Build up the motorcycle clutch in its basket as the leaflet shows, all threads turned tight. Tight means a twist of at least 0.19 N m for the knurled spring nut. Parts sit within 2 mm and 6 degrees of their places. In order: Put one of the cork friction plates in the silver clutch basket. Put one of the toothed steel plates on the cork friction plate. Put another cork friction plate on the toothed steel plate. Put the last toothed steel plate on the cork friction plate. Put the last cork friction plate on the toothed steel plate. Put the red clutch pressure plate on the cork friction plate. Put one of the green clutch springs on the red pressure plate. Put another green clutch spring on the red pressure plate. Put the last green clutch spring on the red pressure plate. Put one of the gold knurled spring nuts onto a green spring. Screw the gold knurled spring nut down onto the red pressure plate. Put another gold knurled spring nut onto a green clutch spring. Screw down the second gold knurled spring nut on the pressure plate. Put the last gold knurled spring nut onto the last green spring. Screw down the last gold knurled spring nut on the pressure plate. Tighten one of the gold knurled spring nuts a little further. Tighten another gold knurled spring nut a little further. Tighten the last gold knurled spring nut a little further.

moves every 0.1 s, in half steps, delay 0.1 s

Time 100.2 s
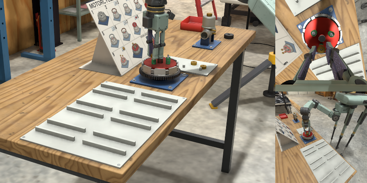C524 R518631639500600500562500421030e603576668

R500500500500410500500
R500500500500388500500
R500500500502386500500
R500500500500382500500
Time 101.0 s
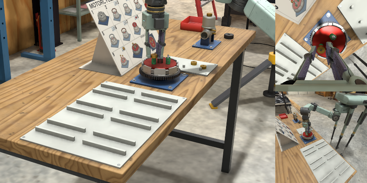C524 R518631640500600500591500542030e601587672

R500500500500384500500
R500500502500384500500e494508500
R500500500500384500500e498496498
R500500500500382500500
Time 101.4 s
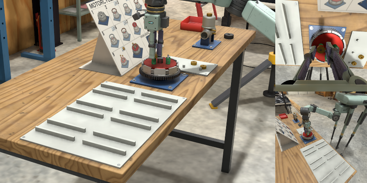C524 R518631639500600500530500595030e599591672

R500500500500382500500e500498500
R500502500500382500500e502492498
R500500500500384500500
R500500500500384500500e498510502
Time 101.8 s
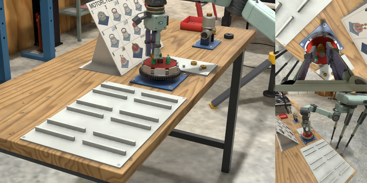C524 R518631639500600500449500586030e600590672

R500500500500392500500e502494500
R500500500500428500500
R500498500500470500500
hold
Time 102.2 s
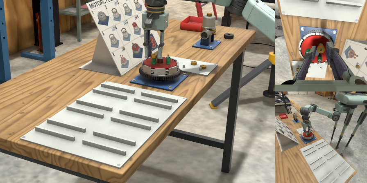C524 R518631639500600500405500532030e600589672

R500500500500500500470
hold
hold
hold
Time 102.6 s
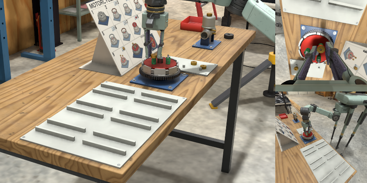C524 R518631639500600500404500530024e600590672

hold
hold
R498500500500508500500
R498500500500548500500
